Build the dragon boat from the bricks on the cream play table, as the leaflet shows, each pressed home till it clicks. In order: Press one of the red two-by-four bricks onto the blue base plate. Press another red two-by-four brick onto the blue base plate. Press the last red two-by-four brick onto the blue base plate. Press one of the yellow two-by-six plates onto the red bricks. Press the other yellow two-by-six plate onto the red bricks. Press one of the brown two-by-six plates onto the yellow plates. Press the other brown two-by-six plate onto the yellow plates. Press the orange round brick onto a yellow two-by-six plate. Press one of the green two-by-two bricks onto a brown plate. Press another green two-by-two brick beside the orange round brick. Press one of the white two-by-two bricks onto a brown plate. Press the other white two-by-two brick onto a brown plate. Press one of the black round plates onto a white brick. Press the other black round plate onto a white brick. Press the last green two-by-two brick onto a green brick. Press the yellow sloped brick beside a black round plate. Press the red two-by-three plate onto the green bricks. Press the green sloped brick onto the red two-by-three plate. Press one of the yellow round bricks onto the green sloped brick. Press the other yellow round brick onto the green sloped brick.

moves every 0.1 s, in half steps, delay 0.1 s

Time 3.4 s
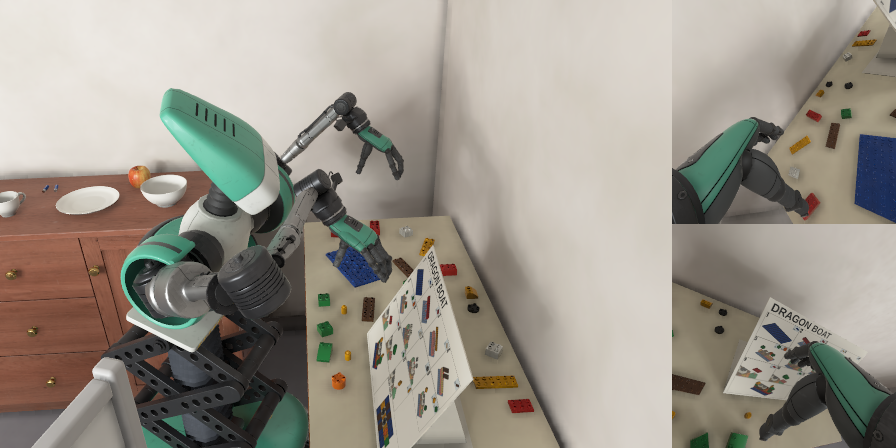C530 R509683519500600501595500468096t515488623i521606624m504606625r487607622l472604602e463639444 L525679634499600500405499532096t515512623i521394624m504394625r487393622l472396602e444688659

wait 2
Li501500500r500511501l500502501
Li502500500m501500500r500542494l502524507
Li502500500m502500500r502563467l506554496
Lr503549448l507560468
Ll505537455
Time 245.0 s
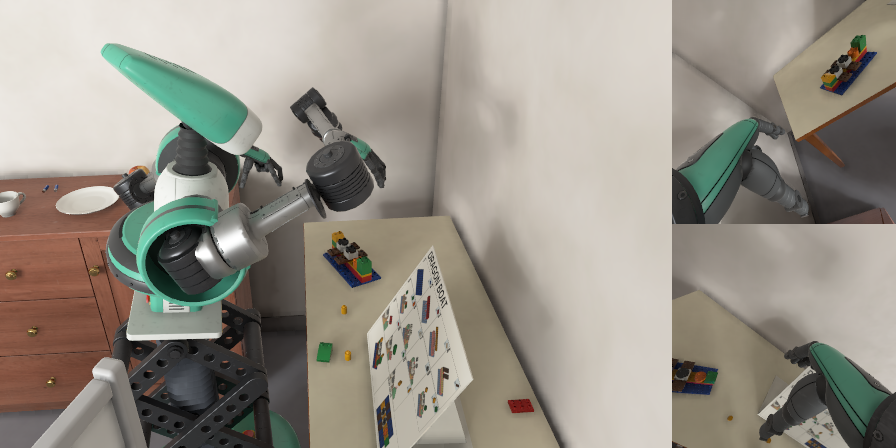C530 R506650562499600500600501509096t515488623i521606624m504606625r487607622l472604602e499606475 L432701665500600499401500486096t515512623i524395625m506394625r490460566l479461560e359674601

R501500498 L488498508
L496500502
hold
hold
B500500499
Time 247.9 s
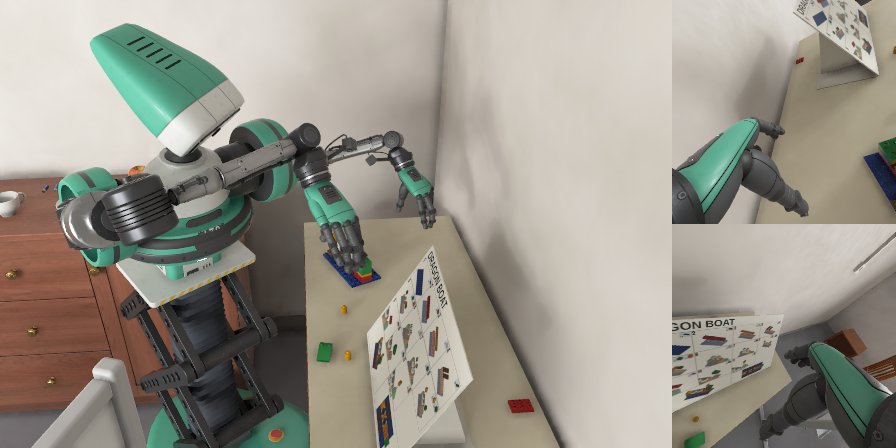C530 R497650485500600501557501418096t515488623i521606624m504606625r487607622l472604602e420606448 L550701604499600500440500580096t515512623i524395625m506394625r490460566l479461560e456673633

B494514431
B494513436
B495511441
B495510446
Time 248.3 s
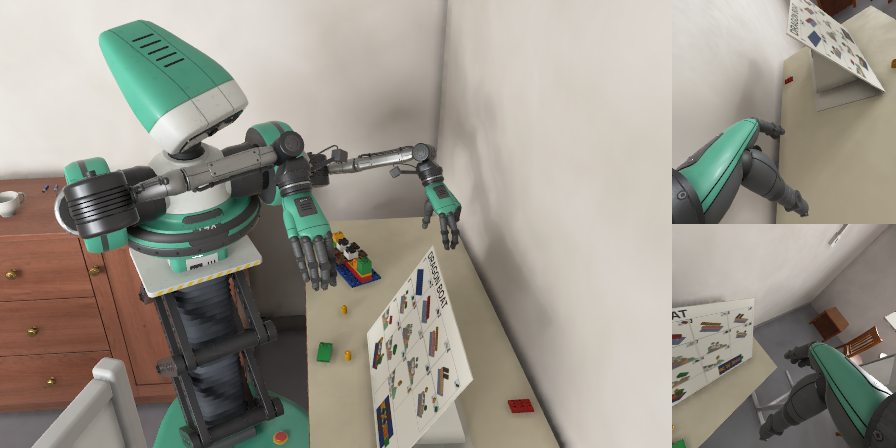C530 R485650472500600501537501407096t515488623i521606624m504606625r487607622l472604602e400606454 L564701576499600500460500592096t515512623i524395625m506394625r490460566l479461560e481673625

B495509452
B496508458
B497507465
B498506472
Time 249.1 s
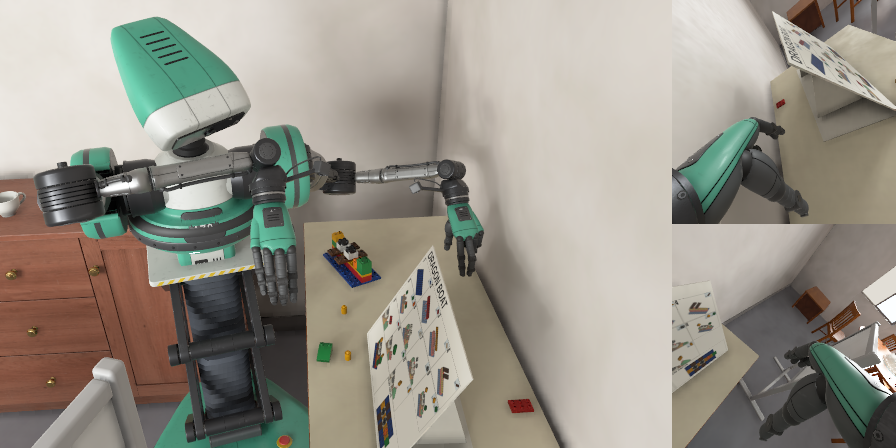C530 R473650464500600501519501402096t515488623i521606624m504606625r487607622l472604602e387606462 L569701553499600500477500597096t515512623i524395625m506394625r490460566l479461560e497673615

hold
hold
hold
hold
R500504500 L500504500e500512494
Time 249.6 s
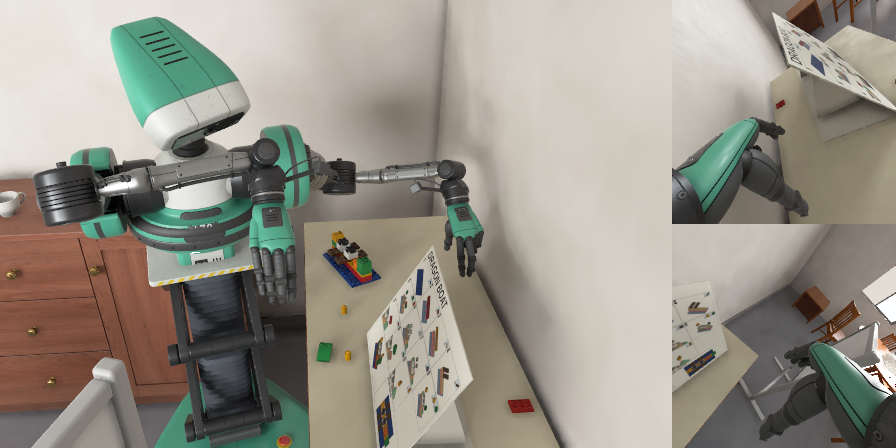C530 R473650464500600501519501402096t515488623i521606624m504606625r487607622l472604602e386606462 L569701553499600500477500597096t515512623i524395625m506394625r490460566l479461560e497673615

R500518497e503518494 L500516500e499530487
R500536497e503534489 L500532500e499548482
R500548497501500501500e503544486 L501546499503500500500e497558480
R500554497e504550484 L501552499e496562479
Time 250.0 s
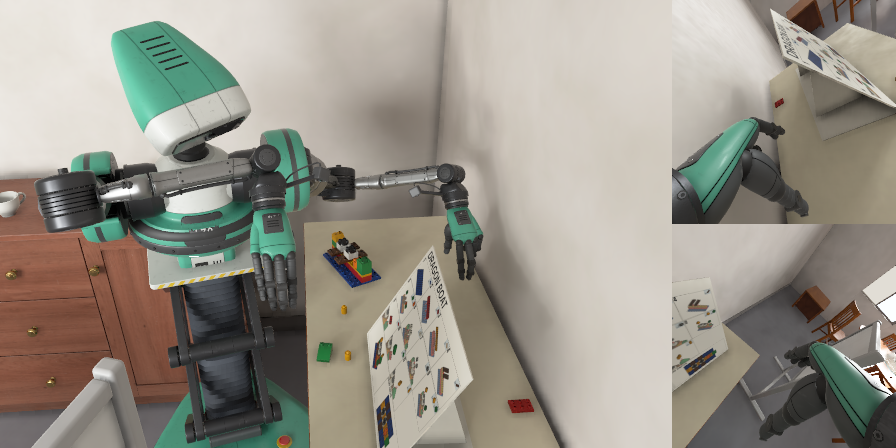C530 R473656464500600501519501402096t515488623i521606624m504606625r487607622l472604602e387613460 L569706553499600500477499597096t515512623i524395625m506394625r490460566l479461560e496683611

R501548499e504548484 L500546500e496556482
R500540500501500499500e506546486 L499540501e497550486
R499538501e506546486 L500540500e497550486
R499540501e507546484 L500540500e499550484
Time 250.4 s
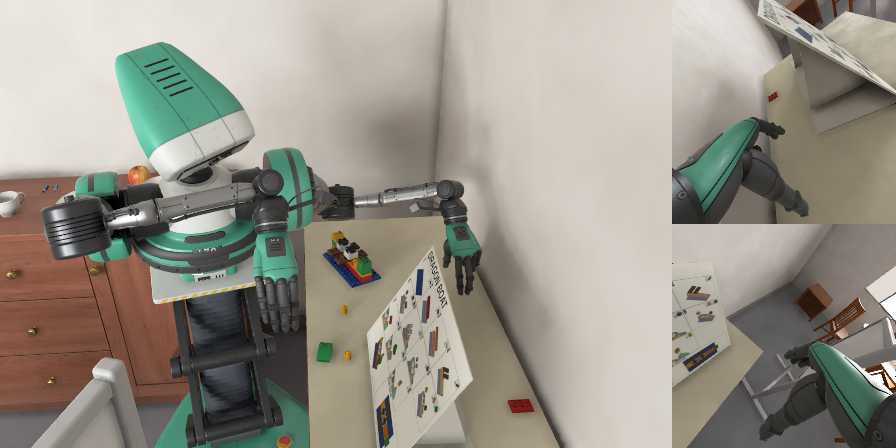C530 R473667463500600502519502402096t515488623i521606624m504606625r487607622l472604602e388623456 L569717553499600501477499597096t515512623i524395625m506394625r490460566l479461560e495695608

R500538500e509544486 L500538500e497548486
R501536501e509542486 L500536500e497548486
R500532503e509540489 L499534501e499548484
R499522504497500500500e507536490 L499526501e500546486
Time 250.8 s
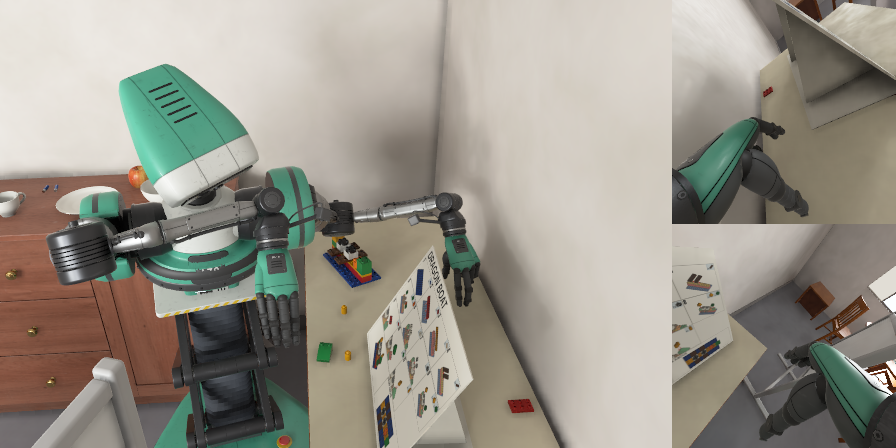C530 R473675463500600502519502402096t515488623i521606624m504606625r487607622l472604602e389631454 L569724553499600501477499597096t515512623i524395625m506394625r490460566l479461560e495703605

Re506524494 L500512500497500500500e503534489
R499498501 Le503516494
hold
hold
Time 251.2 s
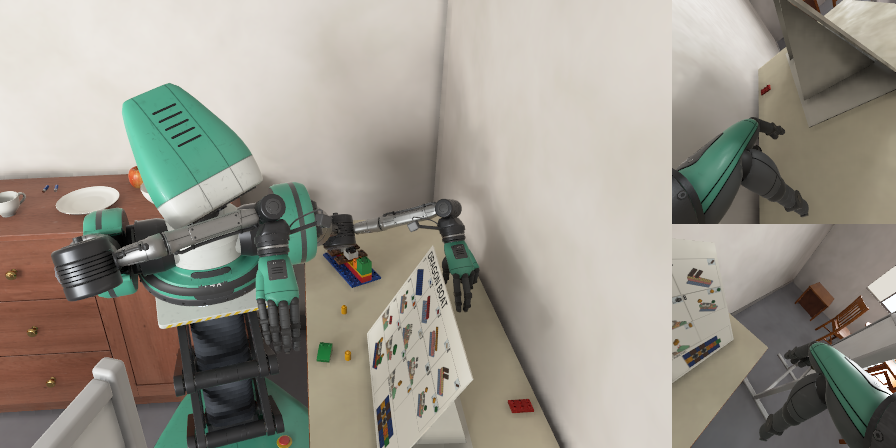C530 R473677464500600501519501402096t515488623i521606624m504606625r487607622l472604602e390636453 L569727552500600500477500597096t515512623i524395625m506394625r490460566l479461560e495710603

hold
hold
R500502500 L500500500e499490507
Le497472520
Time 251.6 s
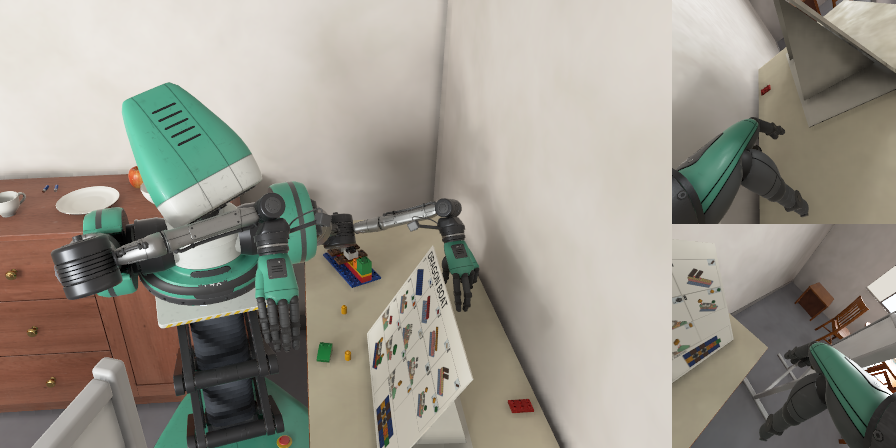C530 R473677464500600501519501402096t515488623i521606624m504606625r487607622l472604602e390636453 L569728553499600500477500597096t515512623i524395625m506394625r490460566l479461560e495709604

Le494464525
hold
hold
hold
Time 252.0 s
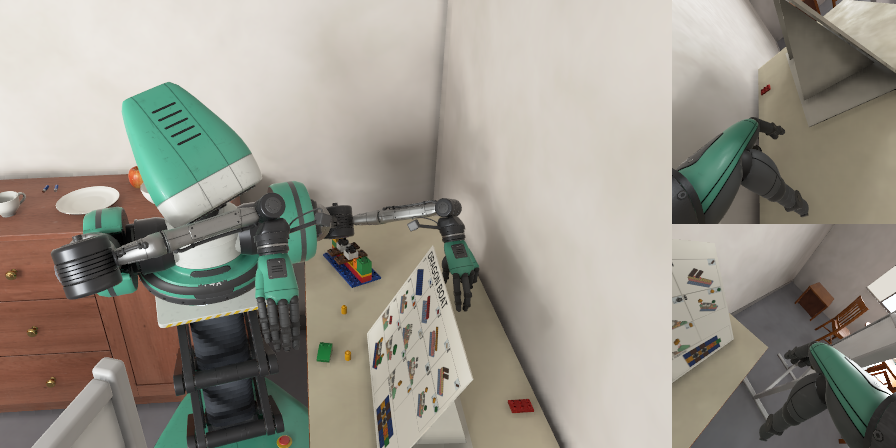C530 R473677464500600501519501402096t515488623i521606624m504606625r487607622l472604602e390635453 L569727553499600500477500597096t515512623i524395625m506394625r490460566l479461560e495704607

hold
L507504487
L514510472e521494496
L526516455500498500500
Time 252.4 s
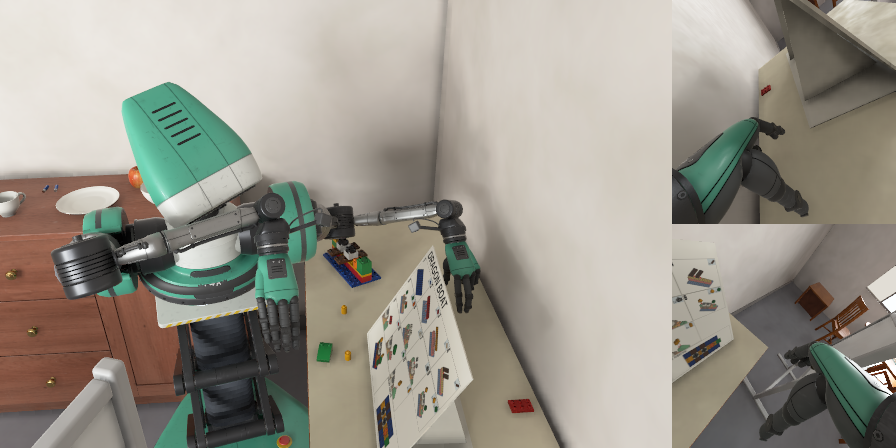C530 R473677464500600501519501402096t515488623i521606624m504606625r487607622l472604602e391636453 L570728551499600500477500597096t515512623i524395625m506394625r490460566l479461560e495704606

L533520439500494500500
L537520424501494499500
L537520415503494500500
L534516407501494499500
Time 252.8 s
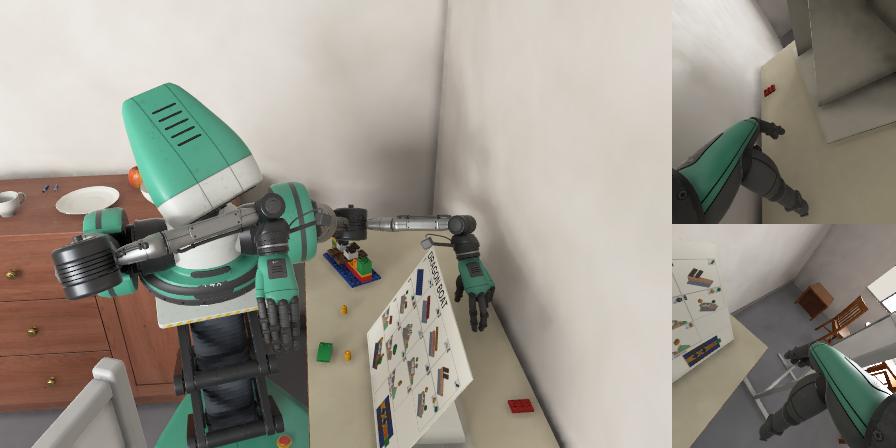C530 R473677464500600501519501402096t515488623i521606624m504606625r487607622l472604602e391636453 L578733537499600501473499596096t515512623i524395625m506394625r490460566l479461560e504704603

L530512403501494499500
L524506400500494500500
L520502398499494499500
L519500400500494497500e557474458
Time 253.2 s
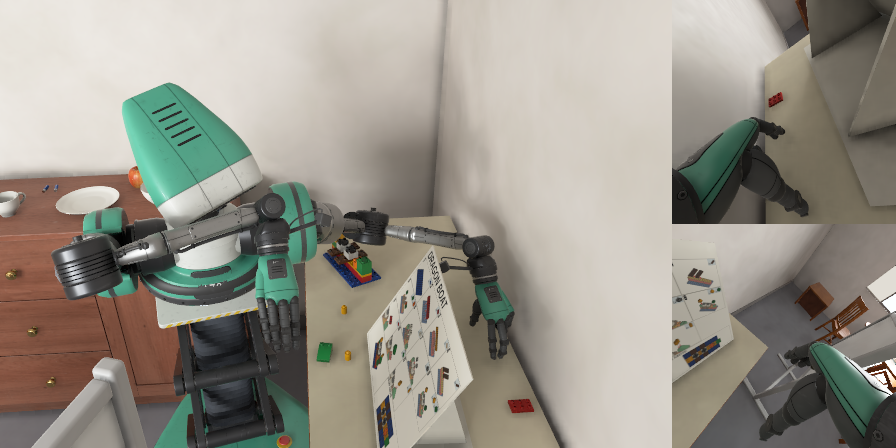C530 R473677464500600501519501402096t515488623i521606624m504606625r487607622l472604602e391636453 L584735515498600502469497595096t515512623i524395625m506394625r490460566l479461560e518702594

L516500400501494499500e557466455
L512500404500494500500e553466451
L510498411499494499500e547466451
L509498424499494499500e538464459
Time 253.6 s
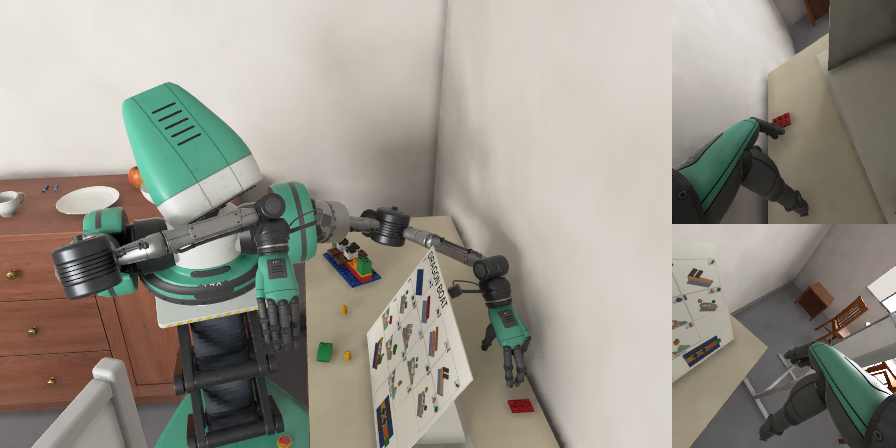C530 R473677464500600501519501402096t515488623i521606624m504606625r487607622l472604602e391635453 L587735494498600503465496594096t515512623i524395625m506394625r490460566l479461560e531695584

L504500439
L502500456499498499500
L500498472499498499500
L499498487
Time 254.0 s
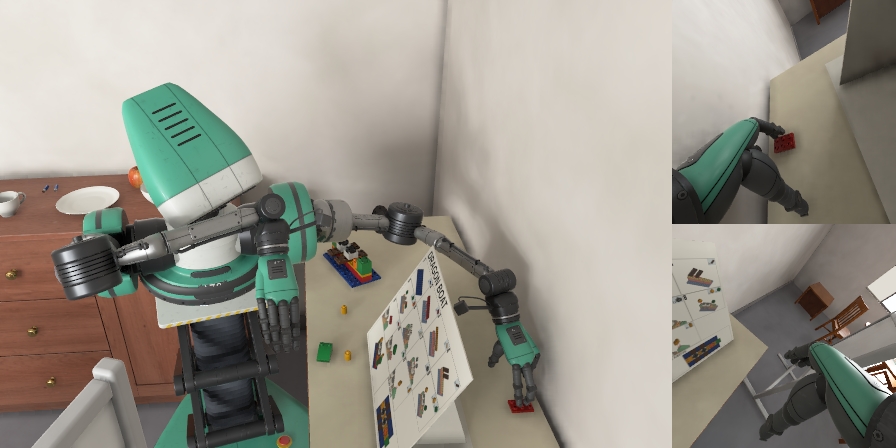C530 R473677464500600501519501402096t515488623i521606624m504606625r487607622l472604602e391636453 L588736482498600503463496593096t515512623i524395625m506394625r490460566l479461560e538688575

hold
L500500500
hold
L500500497
L501506487
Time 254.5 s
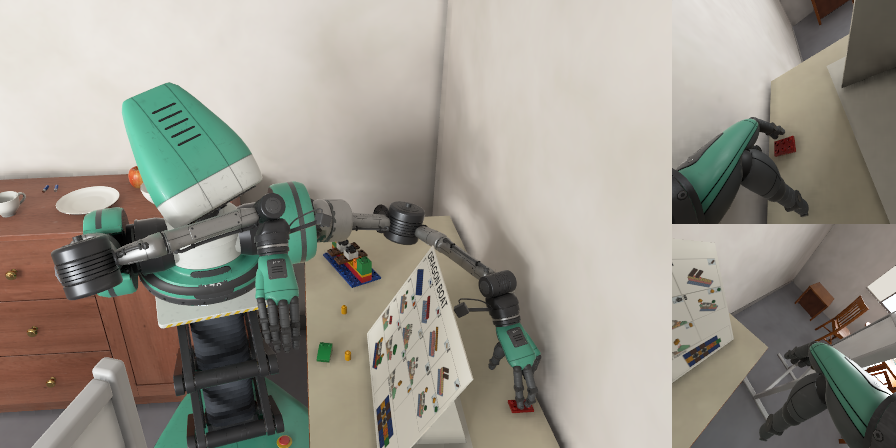C530 R473677464500600501519501402096t515488623i521606624m504606625r487607622l472604602e391636453 L588736481498600503462497593096t515512623i524395625m506394625r490460566l479461560e539687574

L504514479
L506518483
L503518494
L500512503
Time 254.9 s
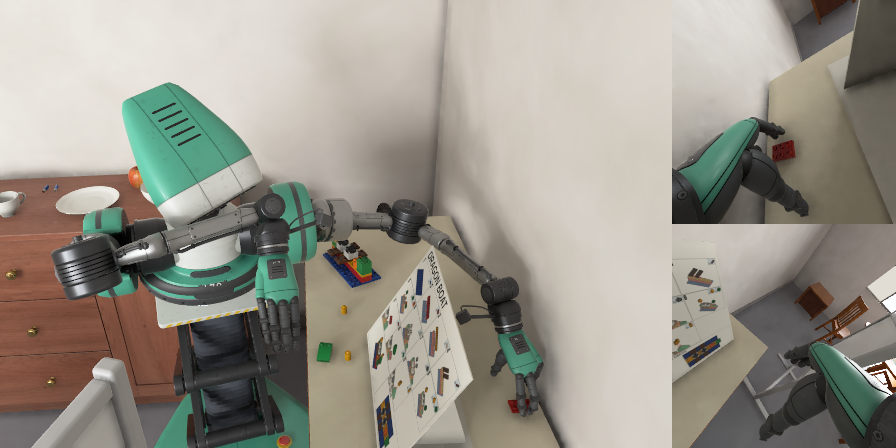C530 R473677464500600501519501402096t515488623i521606624m504606625r487607622l472604602e391636453 L589738478498600503463497593096t515512623i524395625m506394625r490460566l479461560e541684572

L497504508
L494498517
L491498525500502500500
L489500537
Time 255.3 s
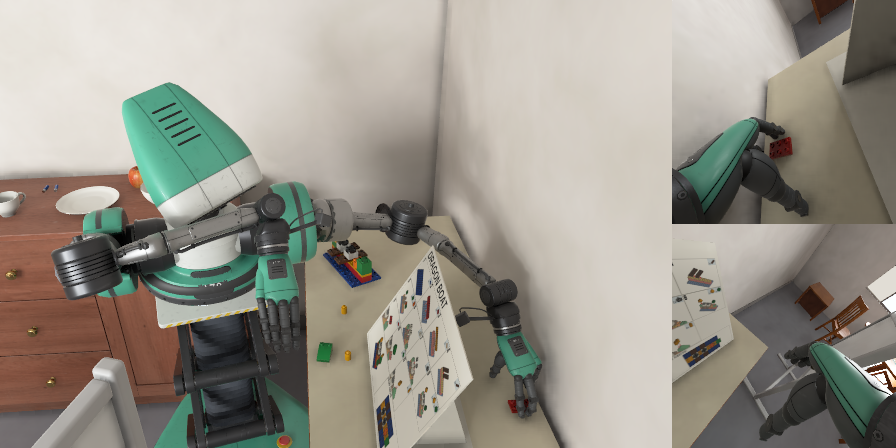C530 R473677464500600501519501402096t515488623i521606624m504606625r487607622l472604602e391636453 L589740479498600503462497593096t515512623i524395625m506394625r490460566l479461560e539686573

L486500545500502500500
L486500551500504500500
L486500551
L487500547501502501500
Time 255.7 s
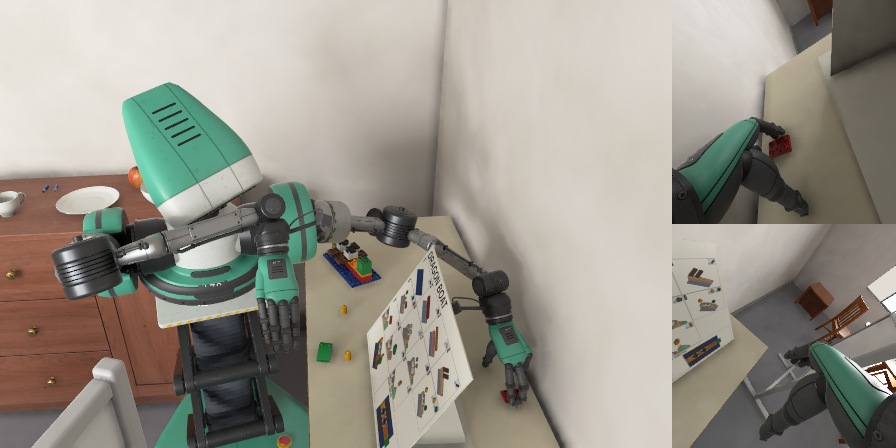C530 R473677464500600501519501402096t515488623i521606624m504606625r487607622l472604602e391636453 L585740490499600502465498594096t515512623i524395625m506394625r490460566l479461560e532695582

L489500540501502501500
L493500524
L497498506
L501490487500500500500
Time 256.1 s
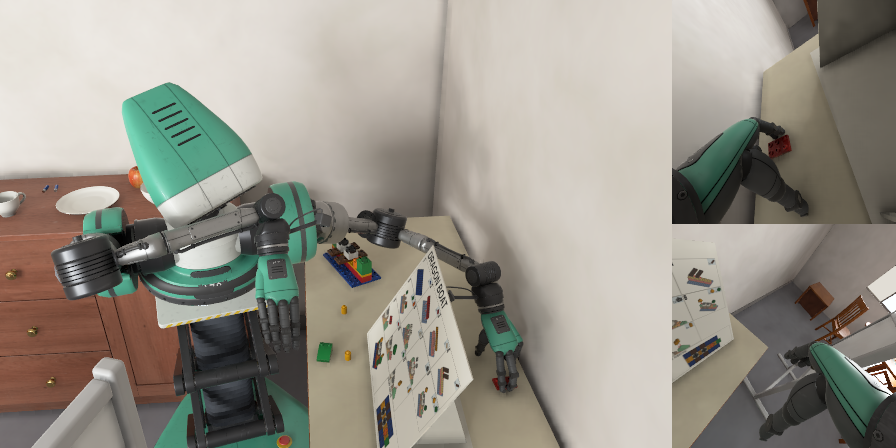C530 R473677464500600501519501402096t515488623i521606624m504606625r487607622l472604602e391636453 L584740497498600502466497594096t515512623i524395625m506394625r490460566l479461560e528697586

L506484475499500499500e517482489
L507484462496500499500
L509488458496500499500
L506492472
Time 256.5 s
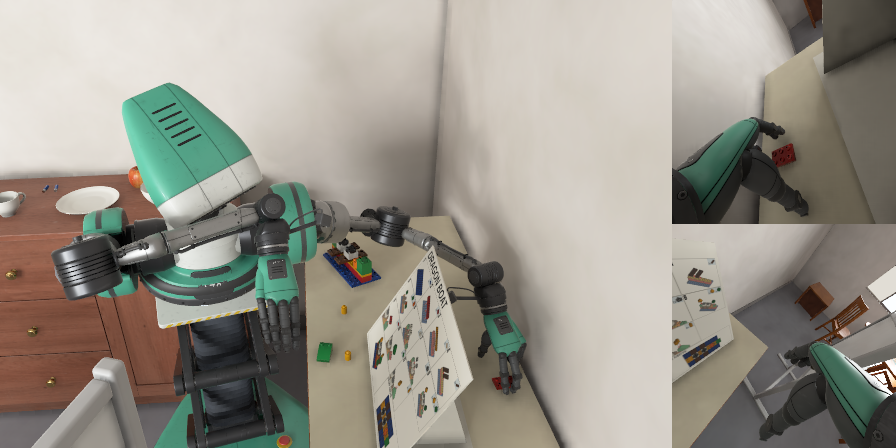C530 R473677464500600501519501402096t515488623i521606624m504606625r487607622l472604602e391636453 L584737492499600501466498594096t515512623i524395625m506394625r490460566l479461560e531694583

L501498490
hold
hold
hold
hold
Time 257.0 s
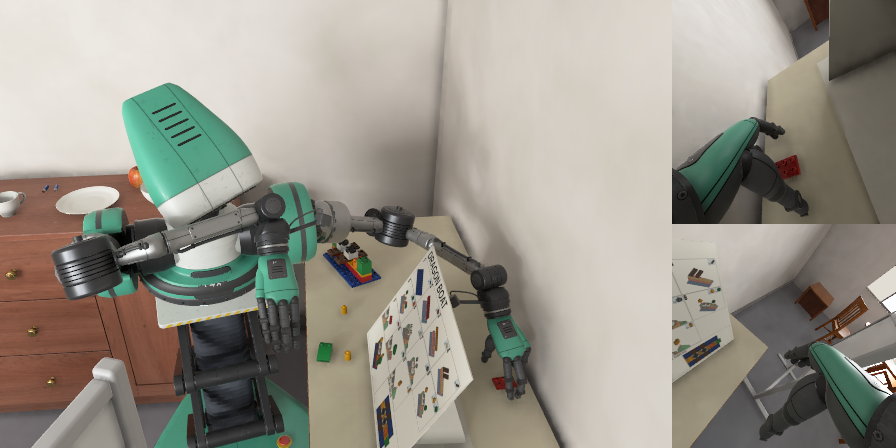C530 R473677464500600501519501402096t515488623i521606624m504606625r487607622l472604602e391636453 L585737488499600500466500594096t515512623i524395625m506394625r490460566l479461560e533693581

hold
L499500499
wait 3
L500486500
L500474500
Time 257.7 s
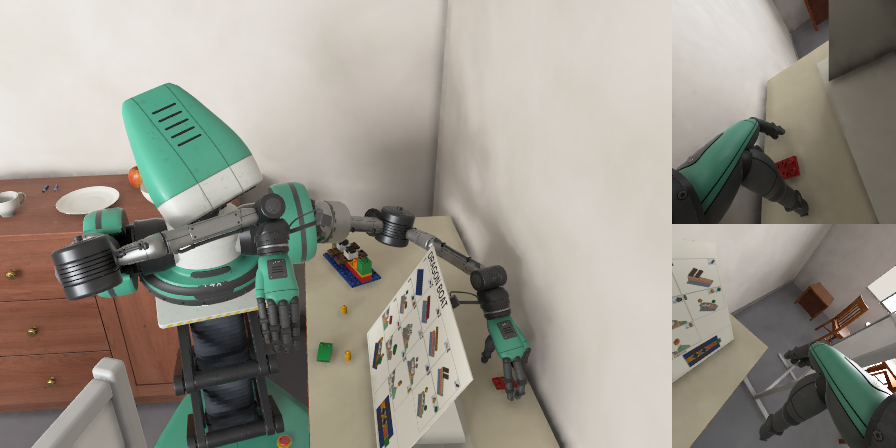C530 R473677464500600501519501402096t515488623i521606624m504606625r487607622l472604602e391636453 L585737488499600500466500594096t515512623i524395625m506394625r490460566l479461560e533693581

L500462500
L499454501
L500456500
L500464500
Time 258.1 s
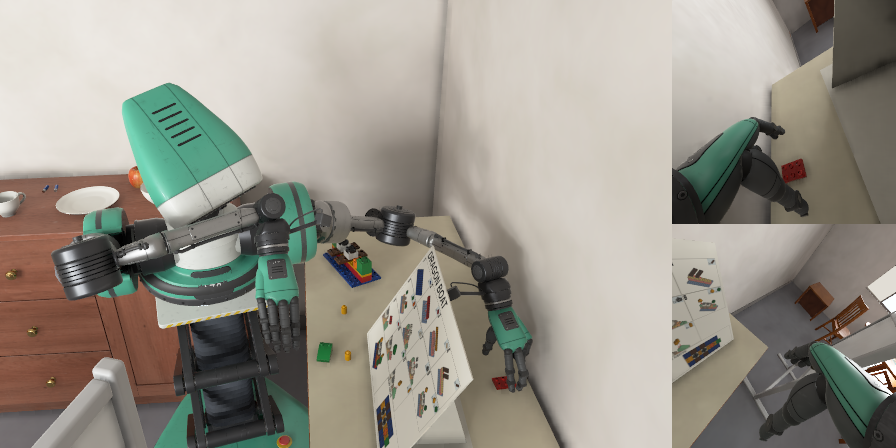C530 R473677464500600501519501402096t515488623i521606624m504606625r487607622l472604602e391636453 L585729488500600500466500594096t515512623i524395625m506394625r490460566l479461560e534692581

L500478500
hold
hold
hold
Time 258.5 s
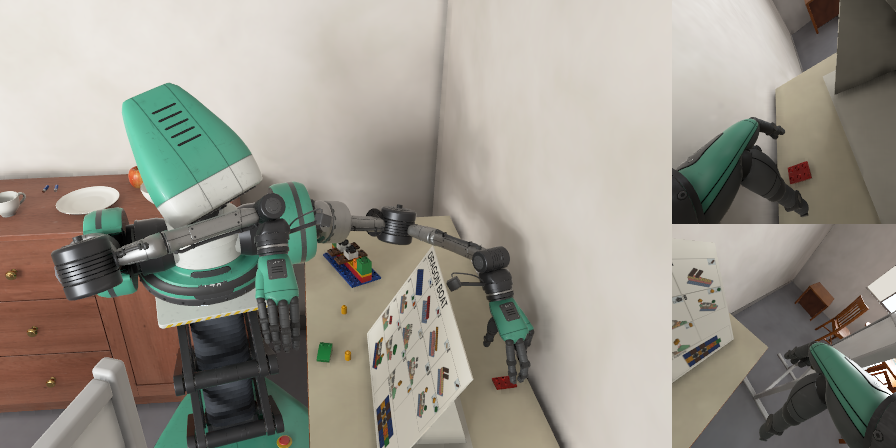C530 R473677464500600501519501402096t515488623i521606624m504606625r487607622l472604602e391636453 L585724488499600500466500594096t515512623i524395625m506394625r490460566l479461560e534692580

Li499499500m500501500
Li497499500m499515500
Li494500500m498547485
Li493500500m499555465
Lm501540454
Lm502516466
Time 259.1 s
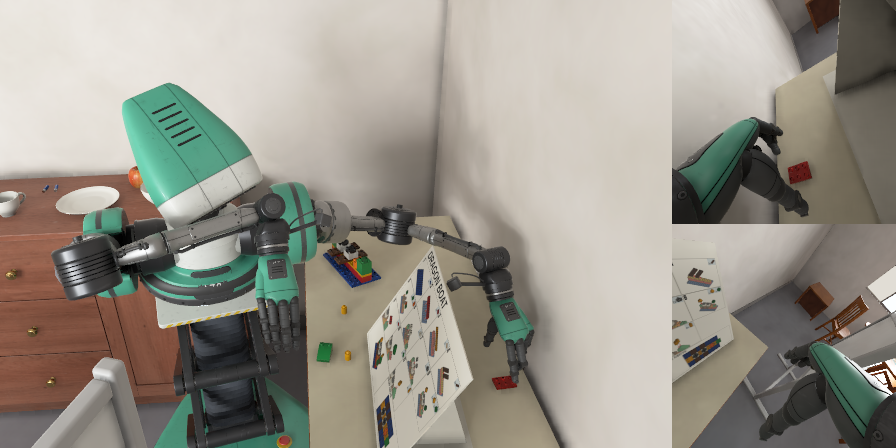C530 R473677464500600501519501402096t515488623i521606624m504606625r487607622l472604602e391636453 L585724488499600500466500594080t515512623i518395624m505440609r490460566l479461560e534692580

Lm501504484
Lm500501495
hold
L500502500500502500500t500495501i499505501
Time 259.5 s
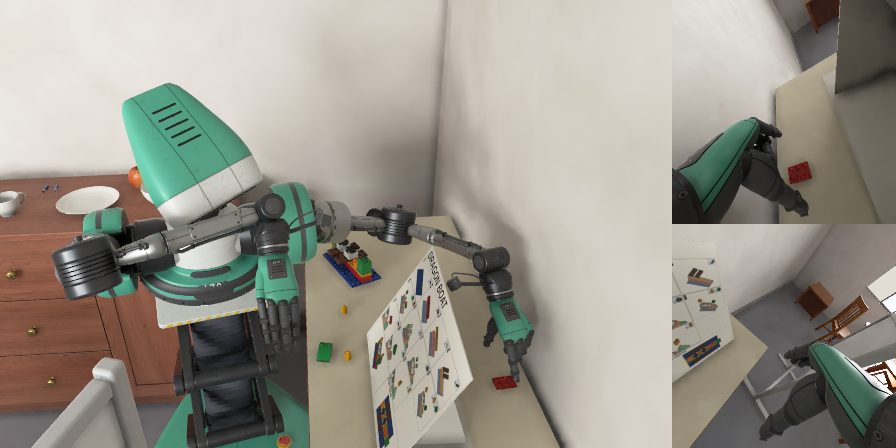C530 R473677464500600501519501402096t515488623i521606624m504606625r487607622l472604602e391636453 L585724488499600500466500594071t515512623i516396624m506456575r490460566l479461560e534692580

L501510501500506500500t500490501i499511501
L503518500500508500500t500488501i499512500
L504522501500508500500t500489499
L504522501500510500500t500490493i500508490
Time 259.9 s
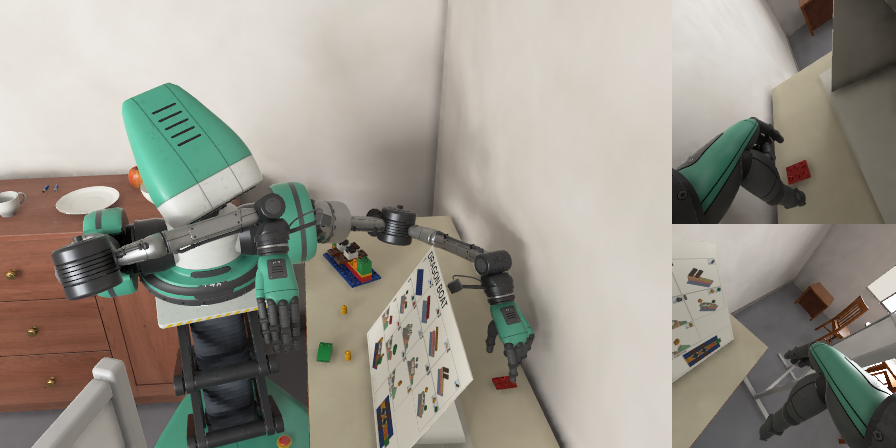C530 R473677464500600501519501402096t515488623i521606624m504606625r487607622l472604602e391636453 L586727488499600500470500595053t515500624i515409626m506456575r490460566l479461560e535692580

L503522503500510500500t500488486i501511483
L504522501500510500500t501489484i502510484
L504522501500510500500t501493490i501502493
L503520500500510500500t500495495i500503498e501496499
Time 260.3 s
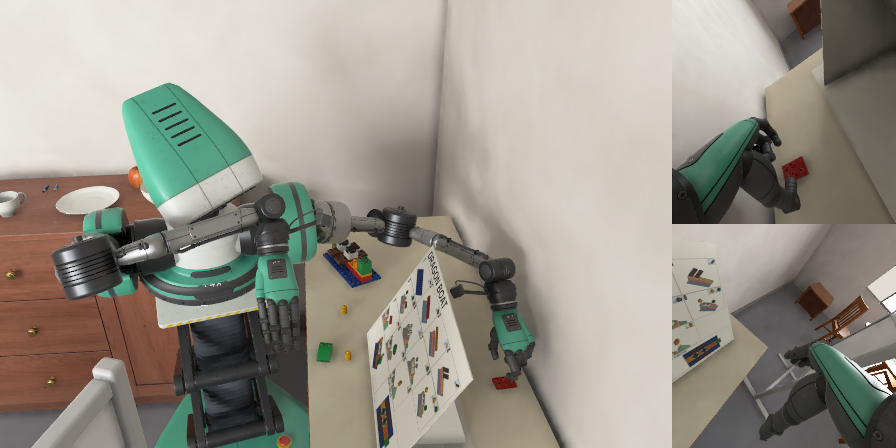C530 R473677464500600501519501402096t515488623i521606624m504606625r487607622l472604602e391636453 L587733488499600500478499598030t516484608i516422608m506456575r490460566l479461560e535692579

L501518501500508500500t500497498e501496499
L503516503500506500500t500496499i501506498m500500499r500500499l500500499e501498499
L503514503499506499500t500499500i500501500r500499500l501500500
L501512501500504500500
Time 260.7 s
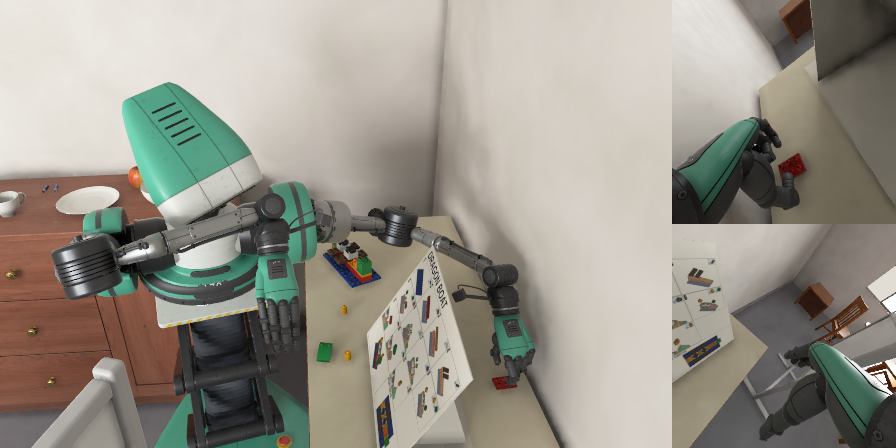C530 R473677464500600501519501402096t515488623i521606624m504606625r487607622l472604602e391636453 L587737489500600500484500599024t516481607i517426607m506456574r490460566l479461559e535692578

L500508500r500500501
L500504500
L500504500
L500504500
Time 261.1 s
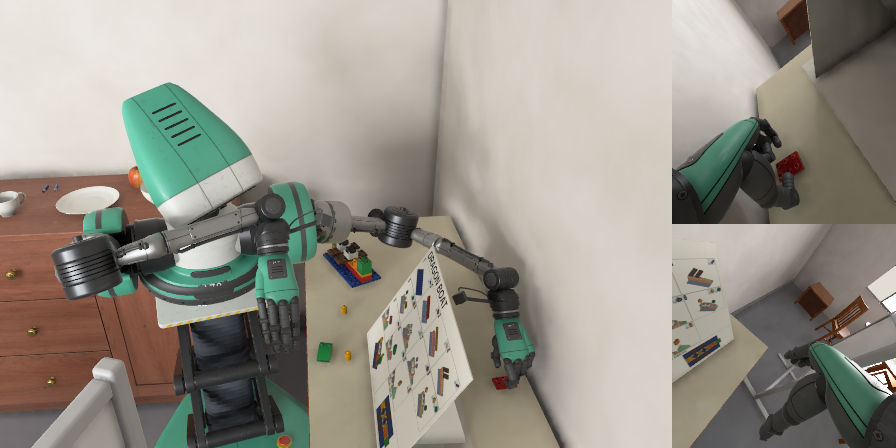C530 R473677464500600501519501402096t515488623i521606624m504606625r487607622l472604602e391636453 L587738489499600500484500599026t516481607i516425608m506456574r490460566l479461560e535692578

L500504500
hold
hold
hold
L500512500t501495500i501505500
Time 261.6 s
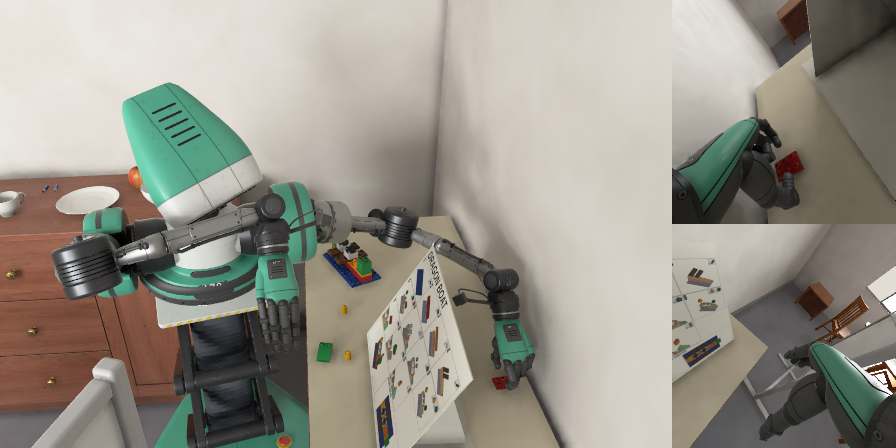C530 R473677464500600501519501402096t515488623i521606624m504606625r487607622l472604602e391636453 L587739488499600500484500599026t516481607i516425608m506456574r490460566l479461560e535692578

L501522501
L503522503i501505500
L501518501i500505500
L500510500i500505500
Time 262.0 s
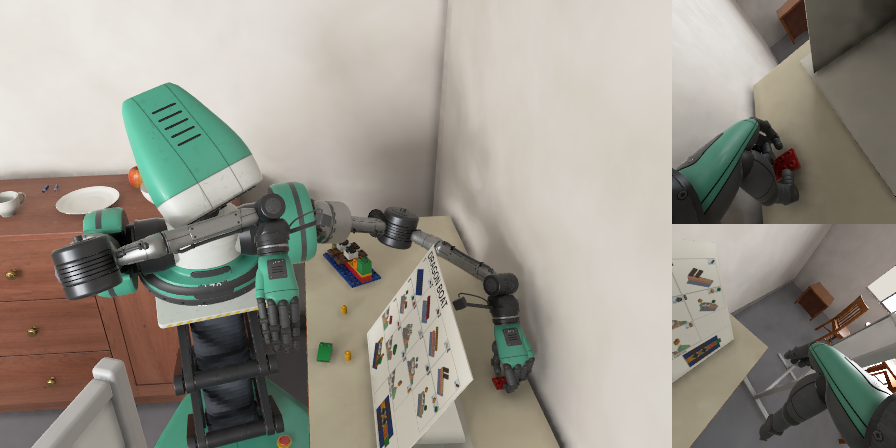C530 R473677464500600501519501402096t515488623i521606624m504606625r487607622l472604602e391636453 L588743489499600500484499599019t517477607i517430608m506456574r490460566l479461560e535693578

Lt500498500i500505500
L499500501t501497500i501505500m500500501
Lt500500499i500502499
Lt500497498i501504498m500500499r500500498l500500499
Lt500494498i501506497m500500497r500500497l500500497
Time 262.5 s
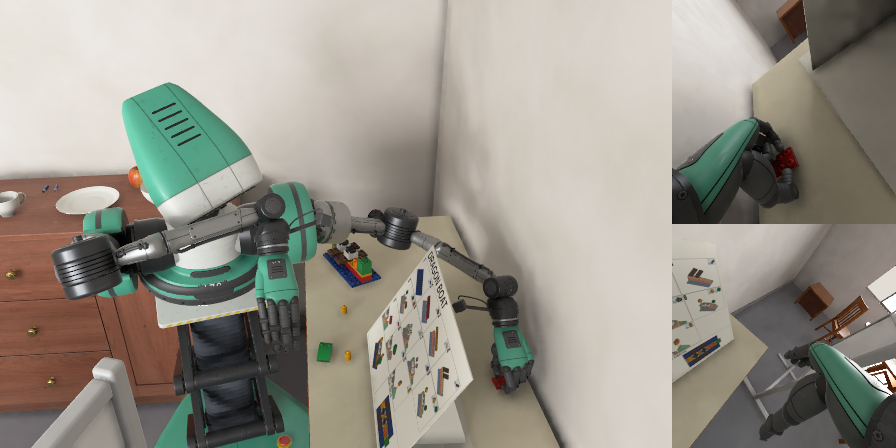C530 R473677464500600501519501402096t515488623i521606624m504606625r487607622l472604602e391636453 L588744489499600500484500599016t517476607i517434608m506457574r490460566l479461560e535693578

Lt500494498r500500497
Li501507497m500500497r500500497l501500497
Lm500500497r500500497
Lm500500497r500500497l501499498
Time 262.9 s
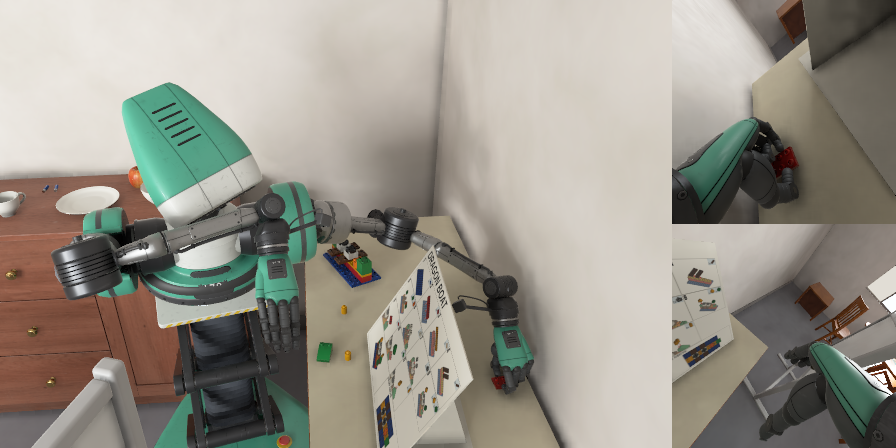C530 R473677464500600501519501402096t515488623i521606624m504606625r487607622l472604602e391636453 L588744489499600500484500599015t517475607i517434608m506457571r490460563l479461557e535693578

Lm500500497r500500497l500500498
hold
Lm500500497r500499497l500500498
hold
Lm500500497l500499498
